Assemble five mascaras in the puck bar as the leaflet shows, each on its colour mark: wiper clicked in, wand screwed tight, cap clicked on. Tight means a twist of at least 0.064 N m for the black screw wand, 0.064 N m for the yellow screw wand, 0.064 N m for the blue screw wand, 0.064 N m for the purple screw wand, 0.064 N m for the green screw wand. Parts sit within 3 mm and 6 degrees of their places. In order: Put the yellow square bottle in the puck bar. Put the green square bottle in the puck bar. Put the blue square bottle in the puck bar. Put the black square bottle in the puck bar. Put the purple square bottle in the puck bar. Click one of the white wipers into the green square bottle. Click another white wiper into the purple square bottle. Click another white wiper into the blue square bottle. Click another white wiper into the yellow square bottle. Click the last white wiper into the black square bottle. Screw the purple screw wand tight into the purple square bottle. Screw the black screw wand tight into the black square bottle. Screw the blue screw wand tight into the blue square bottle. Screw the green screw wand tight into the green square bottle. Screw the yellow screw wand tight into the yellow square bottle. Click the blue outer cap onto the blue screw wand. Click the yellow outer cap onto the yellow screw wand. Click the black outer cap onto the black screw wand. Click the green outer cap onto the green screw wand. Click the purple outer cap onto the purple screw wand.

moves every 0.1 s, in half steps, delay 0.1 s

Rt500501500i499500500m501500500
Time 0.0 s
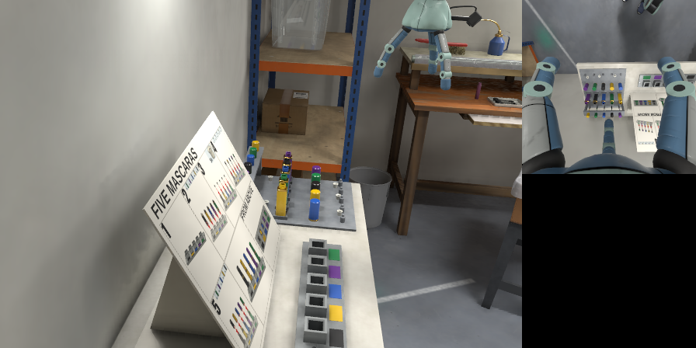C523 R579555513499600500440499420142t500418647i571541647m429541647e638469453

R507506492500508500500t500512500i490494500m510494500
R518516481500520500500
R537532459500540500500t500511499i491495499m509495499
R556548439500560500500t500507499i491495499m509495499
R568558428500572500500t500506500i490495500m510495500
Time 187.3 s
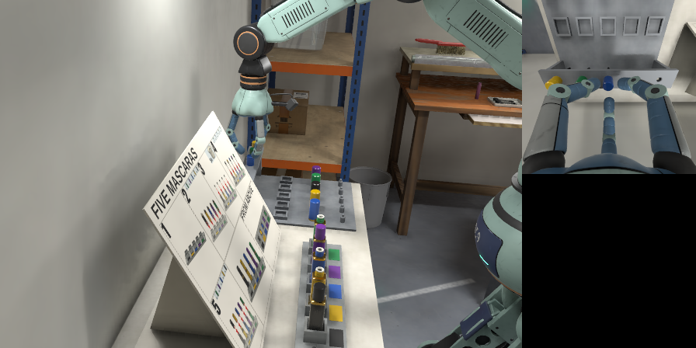C523 R493608531500600499441500419030t500477647i520512647m480512646e566506503

R499500498
hold
hold
R499506498
R499512498t500505500i496497500m504498500
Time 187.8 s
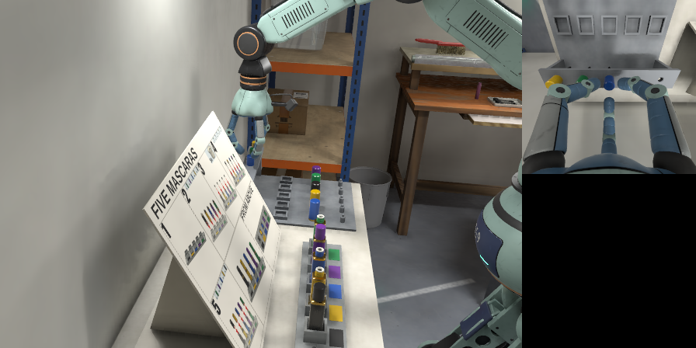C523 R493608531500600500441500419030t500477647i520512647m480512646e566506503

R499518498
R499520498t500505500i495497500m504498500
R499518498t500505500i495497500m504497500
R500512500t500505500i495498500m504497500
Rt500505500i495497500
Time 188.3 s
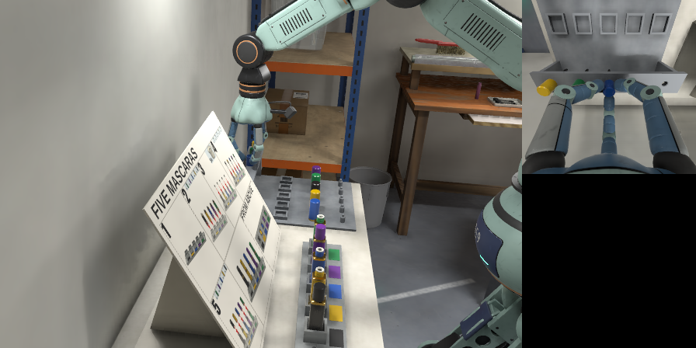C523 R493613530500600500441500419016t500484647i514508647m485509647e565508504

Rt500501499i498499499m501499499
Rt500506497i491495495m508495496
Rt500511494i485491490m515491491
Rt500514493i483490489m518490489
hold
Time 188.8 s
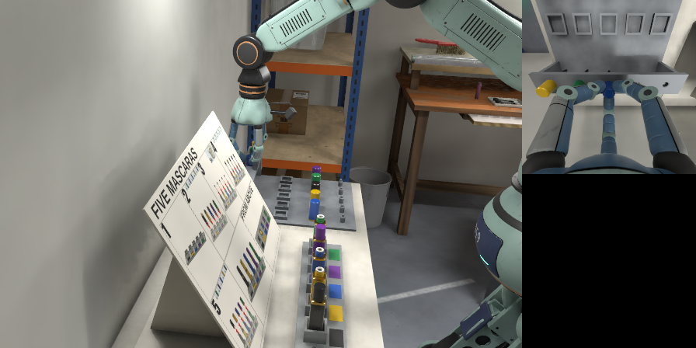C523 R493613530500600500441500419013t500486646i512507646m487507646e565508504

R500492500m517491490
R500482500
R500456500
R500430500
R502414493
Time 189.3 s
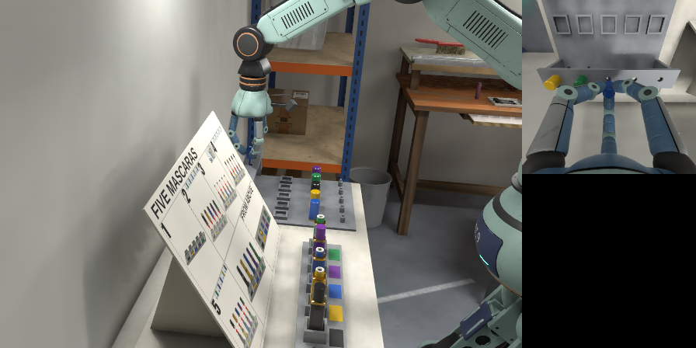C523 R493602530500600500441500419013t500486646i512507646m487508646e567504503

R506412485
R514422456
R527438421
R538454395
R542468384
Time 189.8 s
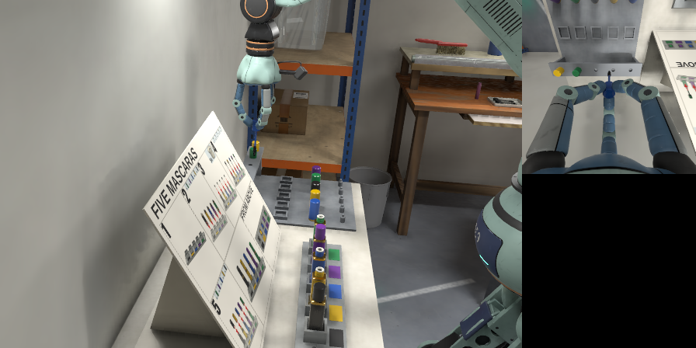C523 R498585515499600500441500419013t500486646i512507646m487508646e577490493

R543482381
R543488379
R543494376
R543500379
R543504379
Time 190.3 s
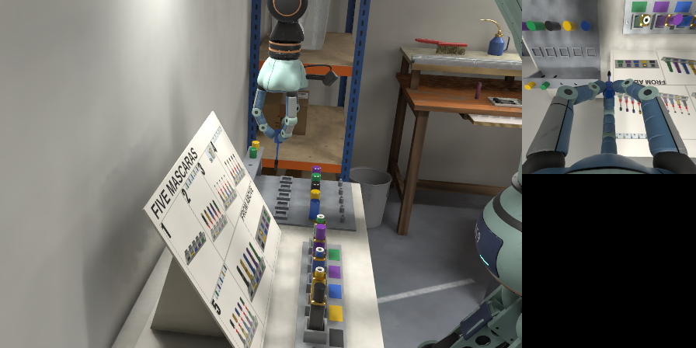C523 R510582482500600501441500419013t500486646i512507646m487508646e588480480

R543506379
R543508379
R543510379
R539514384
R537518391
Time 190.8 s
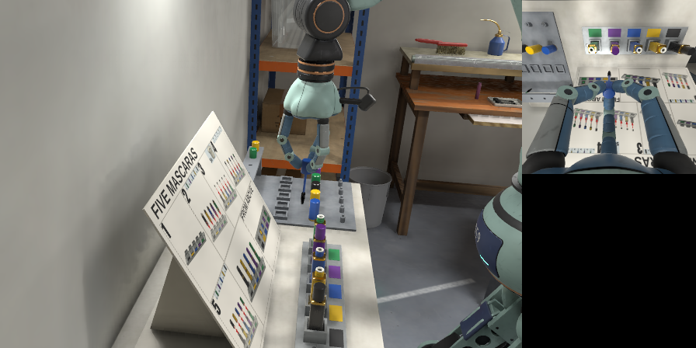C523 R521584449500600501441500419013t500486646i512507646m487508646e593477470

R528520415
R519518445
R509514473
R503506490
hold
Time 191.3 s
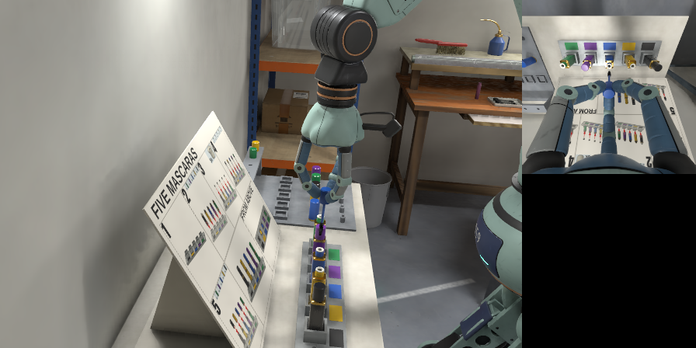C523 R526588436500600500441500419013t500486646i512507646m487508646e593477465

hold
R501508502
R502518503
R502524503
R501526502
R498524501
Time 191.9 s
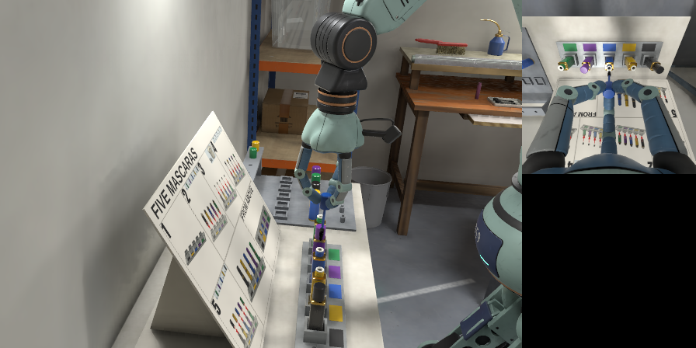C523 R526592436500600500441500419013t500486646i512507646m487508646e591479464

R498520501
R500516500
R500514500
hold
R500502500
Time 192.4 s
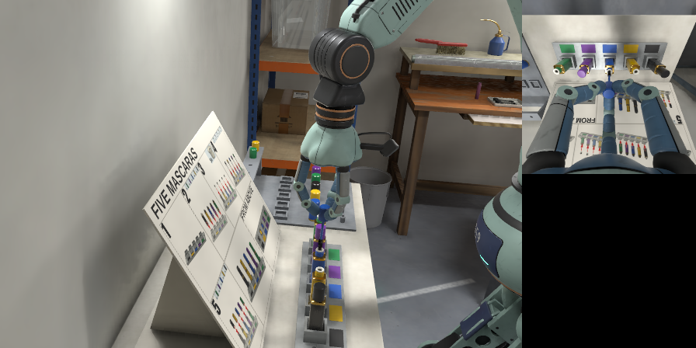C523 R526597436500600500441500419013t500486646i512507646m487508646e589480463

hold
hold
R500506500500470500500
R498512501500438500500
R498518501500412500500
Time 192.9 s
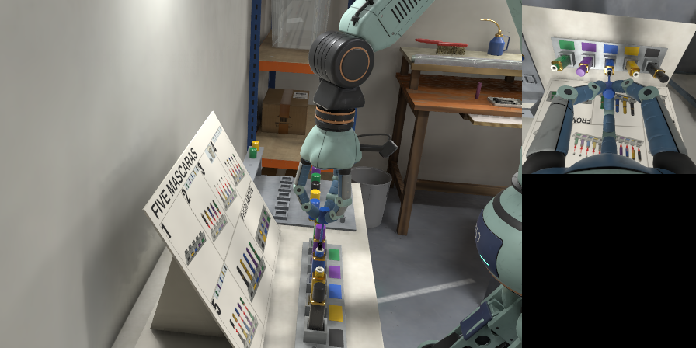C523 R526598436500600500468500405013t500486646i512507646m487508646e588481463

R498522501500396500500
R498524501500392500500i484492491m516490490
R497524500500390500500
R499524498500388500500
R499524498500388500500
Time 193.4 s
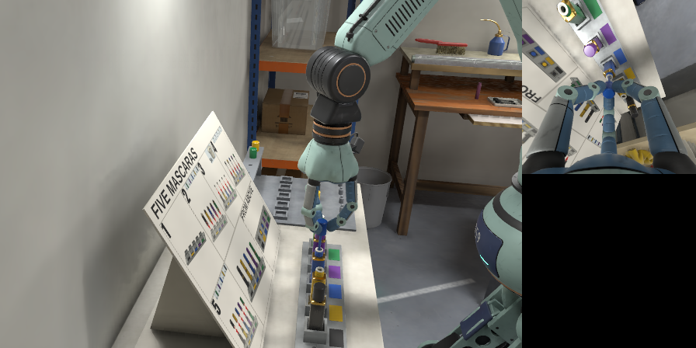C523 R526604436500600500556500417013t500486646i512507646m487507646e585483462

R499522498500390500500
R500522500501392502500
R500522500501402502500
R500520500500418500500
R500520500500450500500
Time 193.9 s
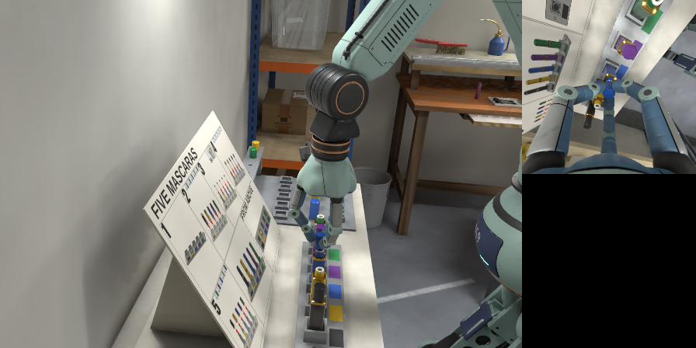C523 R525610436500600500600500495013t500486646i512507646m487507646e582486461

R500518500500486500500
R502510499500522500500
R502504499500550500500
R500502500500580500500
R500502500500602500500
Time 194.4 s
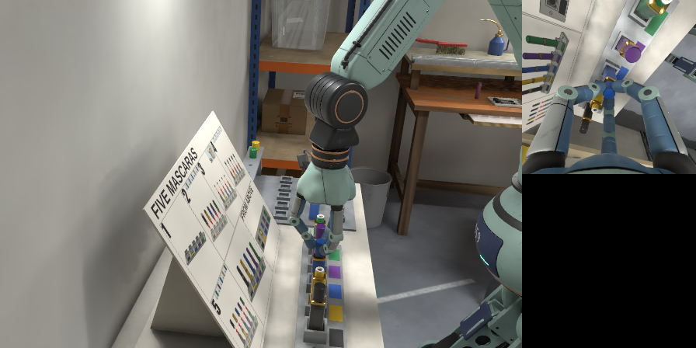C523 R526613436500600500591500459013t500486646i512507646m487508646e581487460

R500502500500612500500
R500502500498614501500
R500502500498616501500
R500502500500616500500
R499502498500614500500
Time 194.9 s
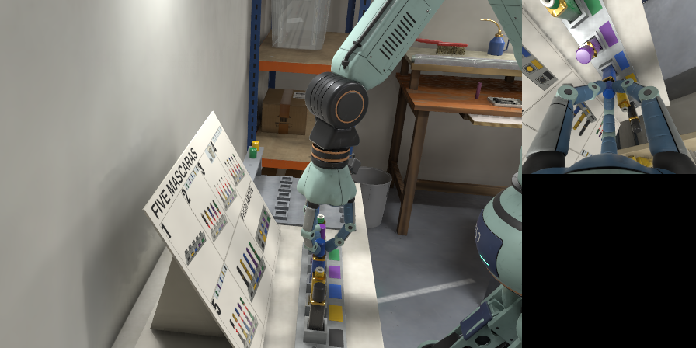C523 R526613436500600500519500402013t500486646i512507646m487508646e581487461

R499502498500614500500
R500502500500614500500
R498502501500614500500
R498502501498614501500
R500502500498616501500
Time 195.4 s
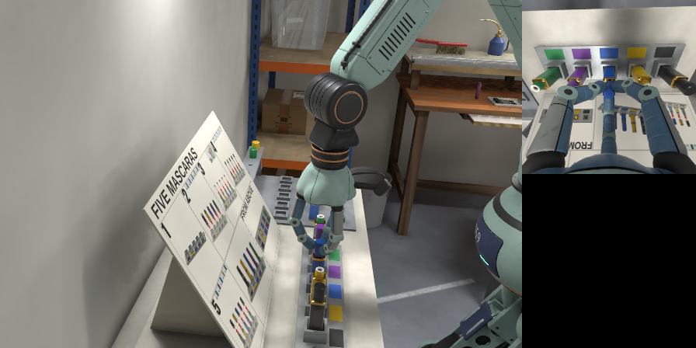C523 R526613436500600500423500436013t500486646i512507646m487508646e581487460

R500502500500614500500
R500502500500614500500
R498502501500616500500
R498502501500616500500
R500502500501614502500
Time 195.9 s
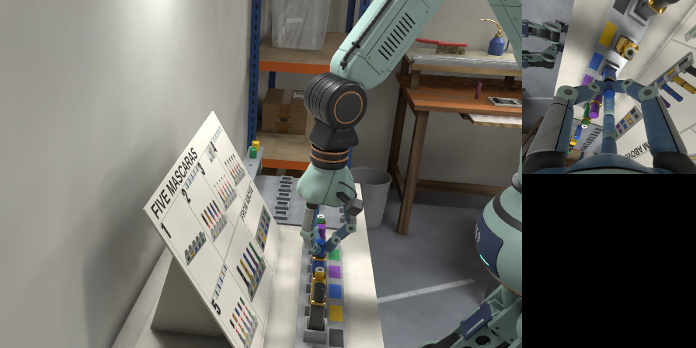C523 R526613436500600500407501537013t500486646i512507646m487508646e581487460

R500502500501614502500
R500502500498616501500
R498502501498614501500
R500502500500614500500
R500502500500614500500
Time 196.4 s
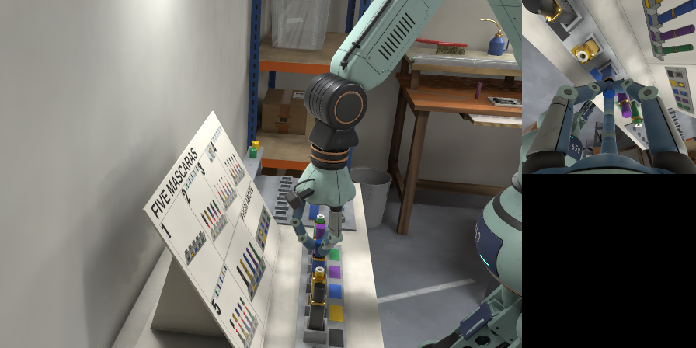C523 R526613436500600500486500599013t500486646i512507646m487508646e581487461

R500502500500614500500
R501502502500612500500
R500502500500590500500t499513493m517491490
R500502500500566500500t500510495i488494494m513493493
R500502500500536500500t500503499i496498498m505497498
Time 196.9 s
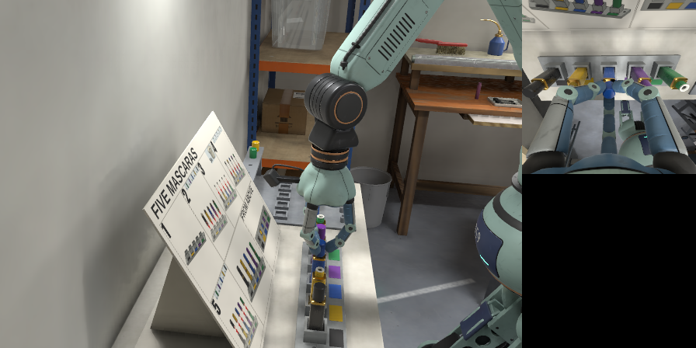C523 R526613436500600499568501573013t500486646i512507646m487508646e581487461

Rt500499500i501500500m499500500
Rt500497500i502502500m497501500
Rt500495500i504503500m496502500
Ri503502500
Rt500497500i503502500
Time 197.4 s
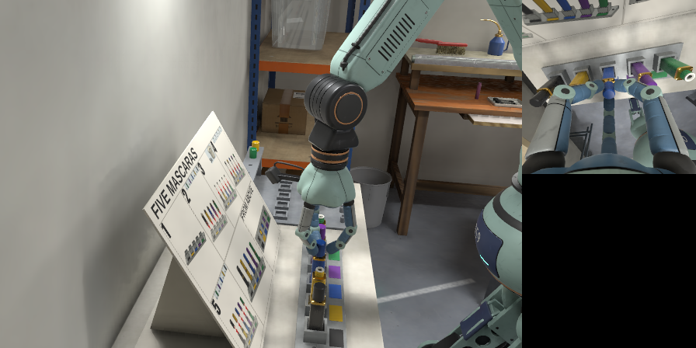C523 R526613436500600500572500569022t500481646i516509646m483510646e581487461

Rt500498500i502501500
R500500500500496500500i502501500
R500498500500476500500m499500500
R500498500502452499500t500499500
R500498500502424499500
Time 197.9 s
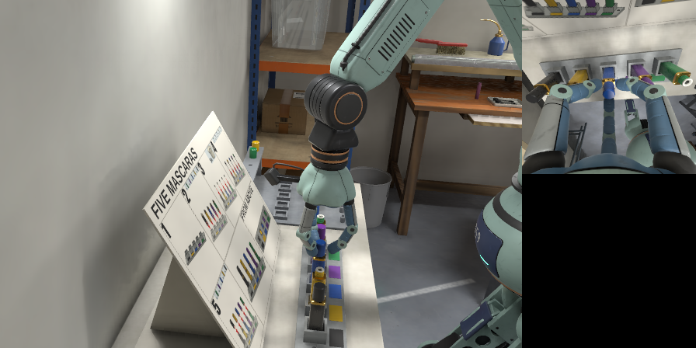C523 R526613436500600500558500581026t500479646i518510646m482510646e581487460

R500500500500400500500
R500498500500390500500
R500500500500388500500
R500500500500388500500
R500500500500388500500
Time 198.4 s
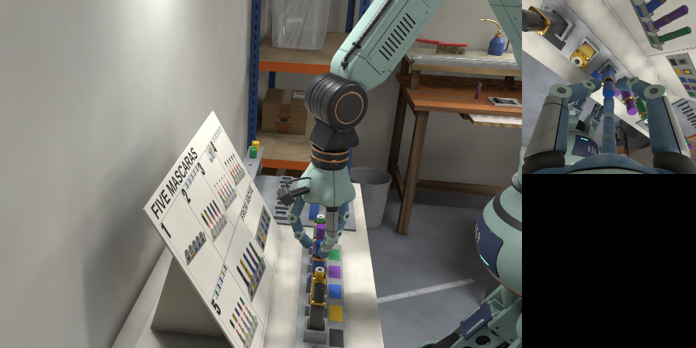C523 R526613436500600500454500589026t500479646i518510646m482510646e581487460

R500500500499386498500
R500500500500388497500
R500500500502390499500
R500500500500388500500
R500500500500388500500
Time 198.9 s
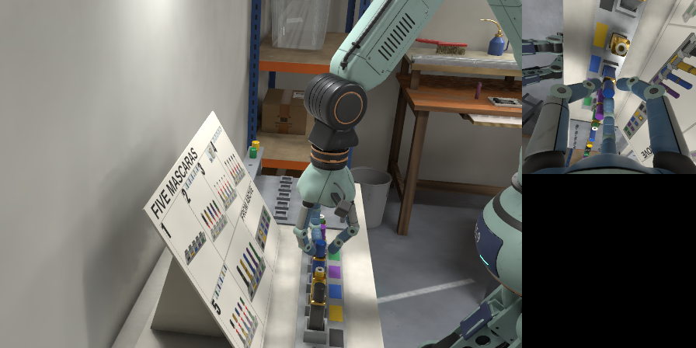C523 R526613436500600500401500515026t500479646i518510646m482510646e581487460

R500500500500390500500
R500500500500390500500
R500500500500386500500
R500500500502388499500
R500500500502388499500
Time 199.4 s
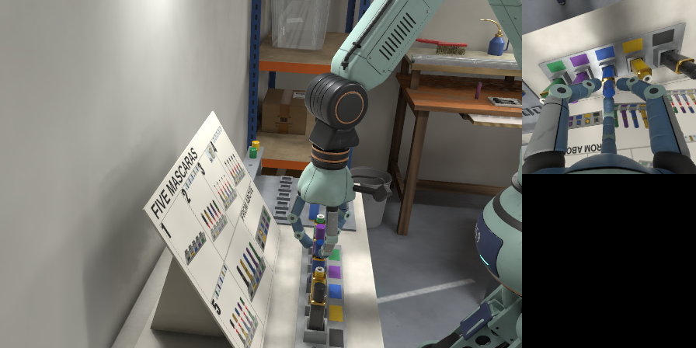C523 R526613436500600500437500422026t500479646i518510646m482510646e581487460

R500500500502388499500
R500500500500392500500t500504500i496498500m504498500
R500500500500410500500
R500500500500436500500t500504500i496498500
R500500500500466500500t500504500i496498500m504498500
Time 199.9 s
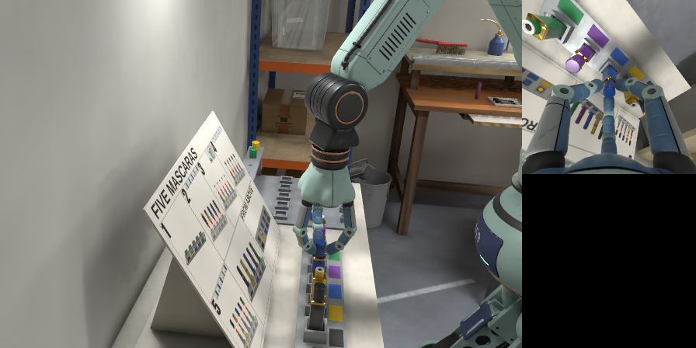C523 R526613436500600500519500402019t500482646i515509646m485509646e581487460

Rt500504500i496498500m504498500
Rt500504500i496497500m504498500
Rt500502499i496498498m503498498
R500502500500504500500t500507496i490494494m510494494
R500504500500522500500t500512493i484490489m516491490
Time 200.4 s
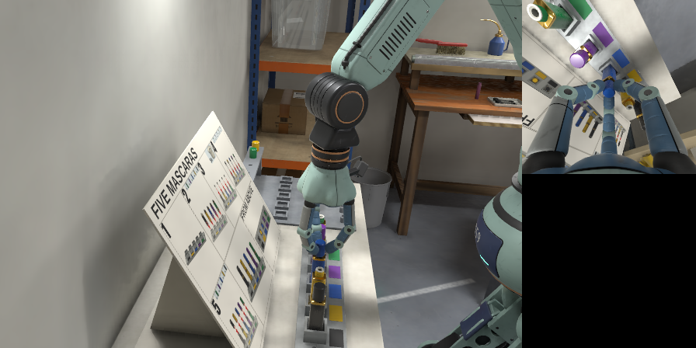C523 R526613436500600500523500403014t500485646i513508647m487507646e581487460

R500504500500548500500t500513493i483490489m517491489
R500504500500578500500m516491490
R500502500500600500500
R500502500500610500500
R500502500500612500500
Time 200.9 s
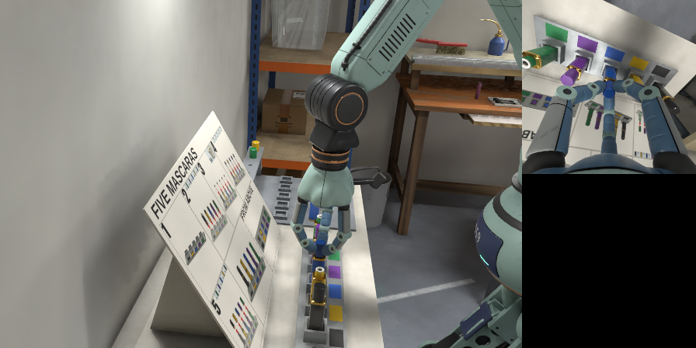C523 R526613436500600500451500413013t500486646i513507646m488507645e581487460

R500502500500612500500
R500502500498614501500
R500502500498612501500
R500502500500612500500
R500502500500612500500
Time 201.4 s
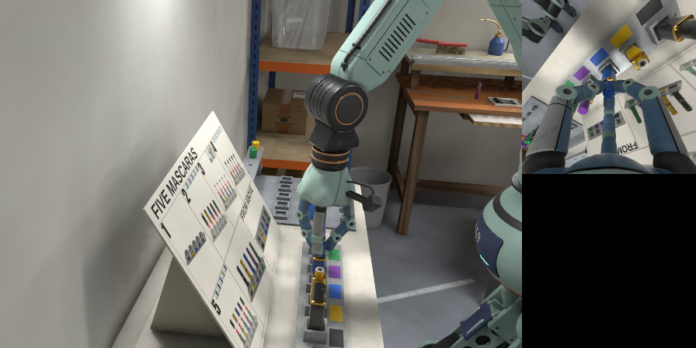C523 R526613436500600500400500498013t500486646i513507646m488507645e580487460

R500502500500612500500m515490491
R498502501498612501500
R498502501498614501500
R500502500500612500500
R499502498500612500500
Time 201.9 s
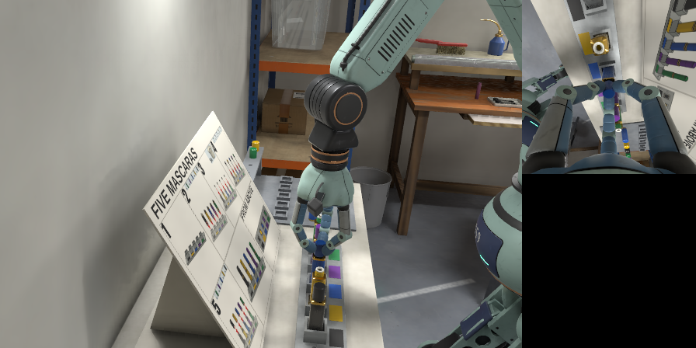C523 R526613436500600500449500586013t500485646i513507646m488507646e580487460

R499502498501612502500
R500502500501612502500
R500502500500612500500
R500502500500608500500
R500502500500590500500
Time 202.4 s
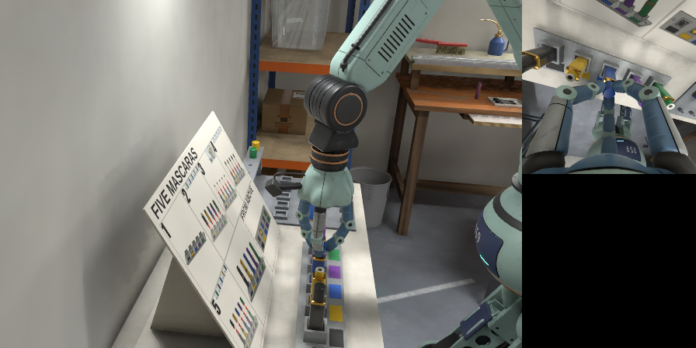C523 R526614436500600500548500588013t500485646i513507646m488507646e580487460

R500502500501564502500t500509496i487493493m511492494
R498502501501534502500t500503499i495498498m504497498
R500502500500512500500t500499500i501500500m499501500
Rt500497500i503501500m498502500
Rt500496500i504502500m497502500
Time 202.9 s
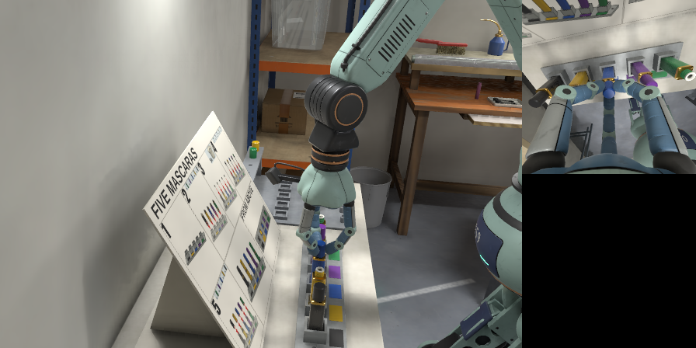C523 R526614436500600500573500569016t500483646i514508646m486508646e580487460

hold
Rm498501500
Rt500499500i502501500m498501500
R499500498500496500500t500498500m498501500
R499498498500476500500i501501500
R500496500500450500500
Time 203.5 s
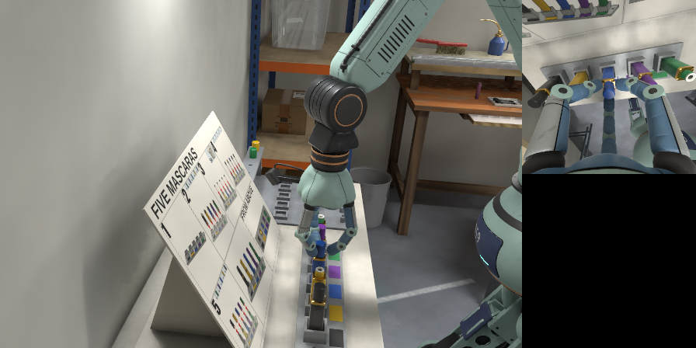C523 R526614436500600500570500571024t500480646i518510646m483510646e580487460

R500496500500422500500
R500500500500400500500m499500500
R500500500500390500500
R500500500500390500500
R498500501500388500500
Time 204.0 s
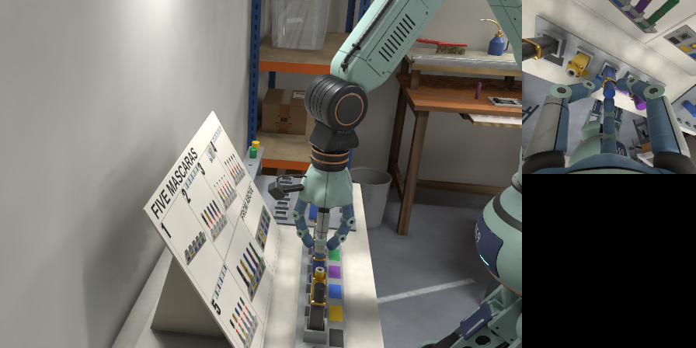C523 R526613436500600500485500599026t500479646i518510646m482510646e581487460

R498500501500386497500
R500500500500386497500
R500500500500388500500
R500500500500390500500
R500500500500388500500
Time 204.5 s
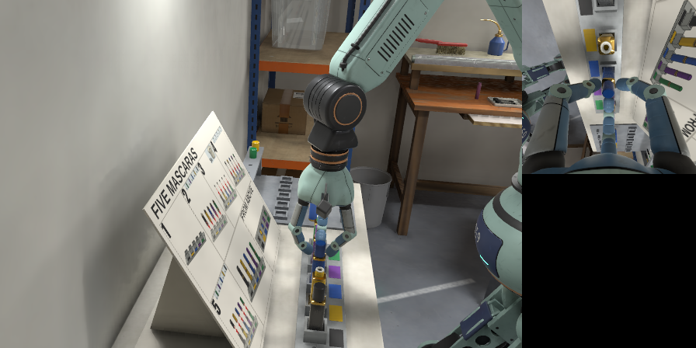C523 R525613436500600500411500545026t500479646i518510646m482510646e580487460

R500500500500388500500
R500500500500390500500
R500500500502388499500
R500500500502388499500
R500500500499388498500
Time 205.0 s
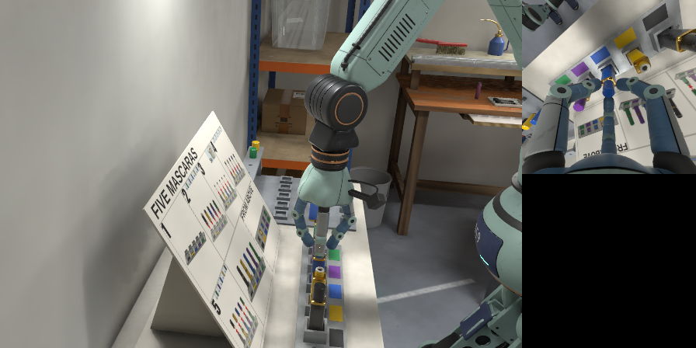C523 R526613436500600500416500446026t500479646i518510646m482510646e580487460

R500500500499388498500
R500500500500388500500
R500500500500390500500
R500500500500412500500
R500500500500436500500t500504500i496498500m503498500
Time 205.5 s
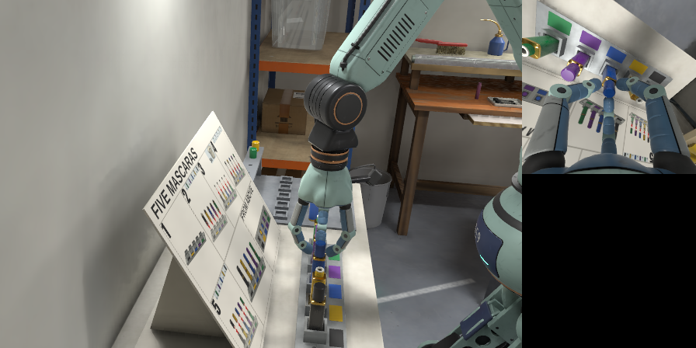C523 R525613436500600500502499400026t500479646i518510646m482510646e580487461

R502500499501466502500
Ri496498500
R500500500500498500500t500504500i496498500m504498500
Rt500504500i496498500
Ri496497500m504498500
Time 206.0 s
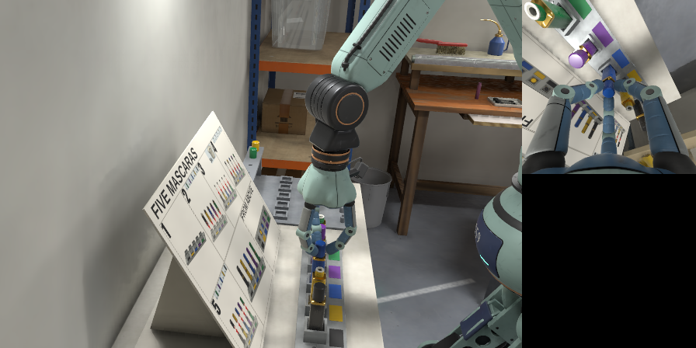C523 R526613436500600500525500403017t500484646i514508647m485508646e581487460

R500502500500506500500t500501499i497498498m502499499
R500504500500524500500t500506496i490494494m509495495
R500504500500548500500t500512494i484491490m515492491
R500504500500576500500t500513493i482490489m516491490
R500502500500600500500t500513494
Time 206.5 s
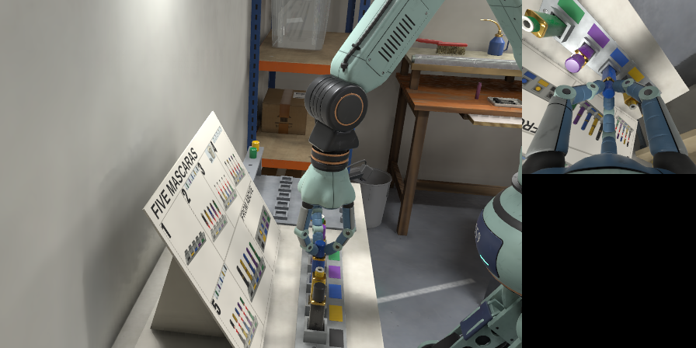C523 R526614436500600500499500400013t500485645i513507646m487507646e580487460

R500502500500612500500t500512494
R498502501500612500500i483491490
R498502501500612500500
R500502500500614500500
R500502500500612500500
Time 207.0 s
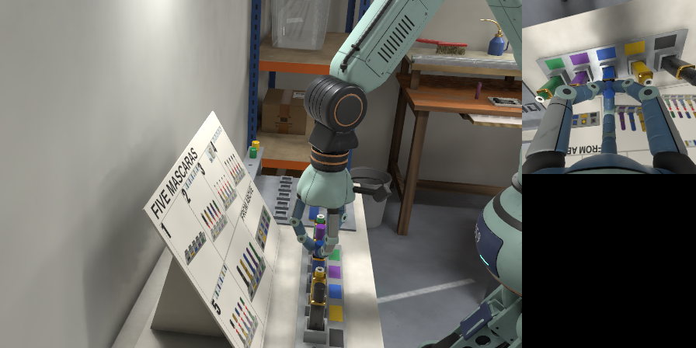C523 R526614436500600500409500459013t500486645i512507646m487507645e580487460

R500502500500610500500
R500502500500612500500
R500502500501612502500
R500502500501612502500
R500502500498610501500
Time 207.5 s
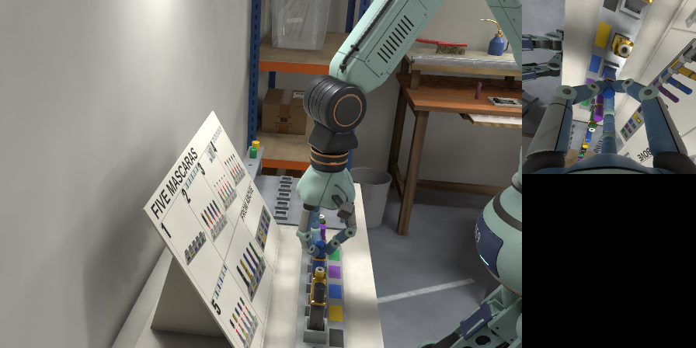C523 R526614436500600500413500549013t500486645i512507646m487507645e580487460

R498502501498612501500
R498502501500612500500
R500502500500614500500i482492489m514490491
R500502500501612502500i481494490m512489492
R500502500501612502500
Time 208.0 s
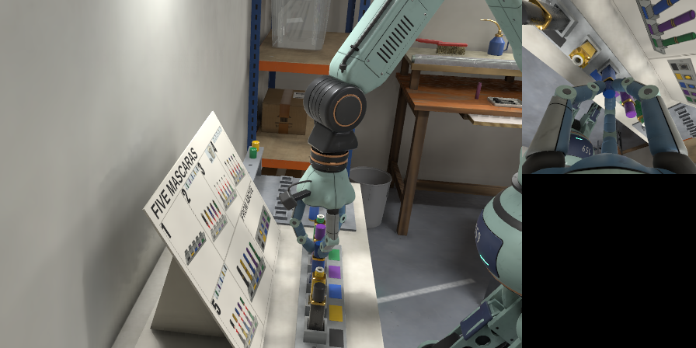C523 R526614436500600500499500600013t500486645i514505646m490509645e580487460

R500500500500610500500i479496489m510486492
R500500500500590500500t500511495i480500491m507484493
R500500500500564500500t500512494i480502491m508480491
R500500500500536500500i482505493m508478491
Ri482506493m507477490
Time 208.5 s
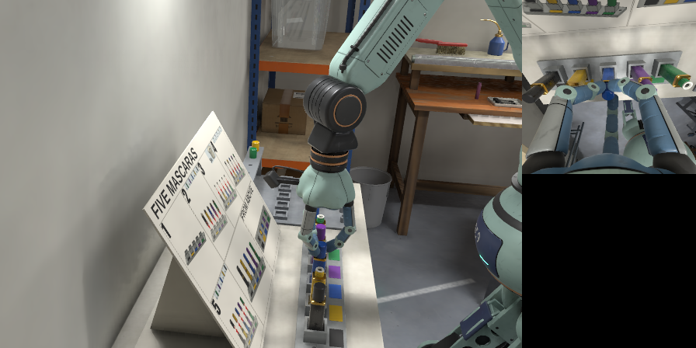C523 R526614436500600500571500571011t500486645i511499644m491513645e580488460

Ri482508493m507476490
R500500497
Rt501509496i488502496m508484493
Rt500503499i497500499m503494498
Rt500500499i504496500m500502500
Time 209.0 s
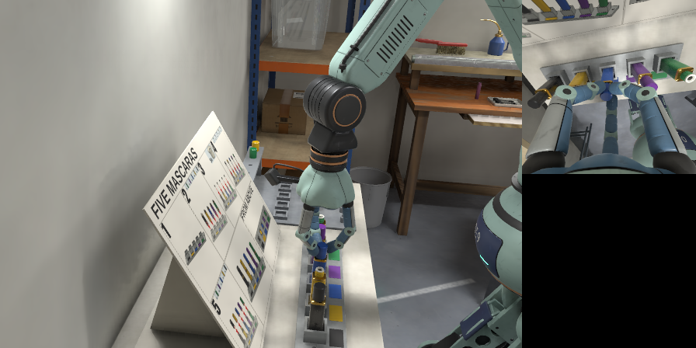C523 R526614436500600500572500569011t500485646i507505644m489512645e580487460

Rt500498499i505499500m498503500
R500502500t500496499i506500500m496503500
Rt500494500i510505501m492501501
Rt500495501i508506502m492498501
Ri505506502
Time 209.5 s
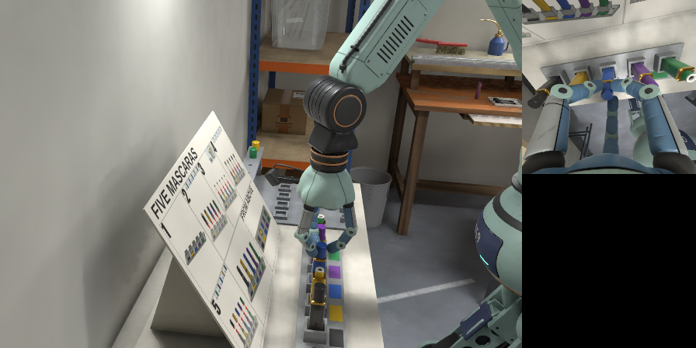C523 R526614436500600500572500569024t500479646i517506645m485515646e580488460

Rm497498501
Ri501503500m499499500
R500496500i501502500
R500480503m500499500
R497464510500496500500
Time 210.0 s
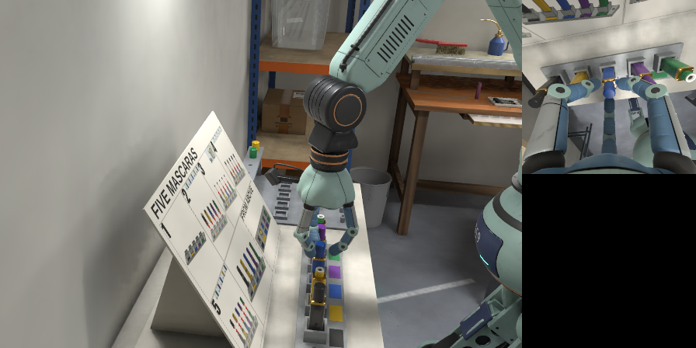C523 R525611436500600500572500570030t500477646i520511646m480512646e581487461

R490452536500478500500
R480446566500456500500
R472454595500430500500
R465470612500410500500
R465482615502398499500
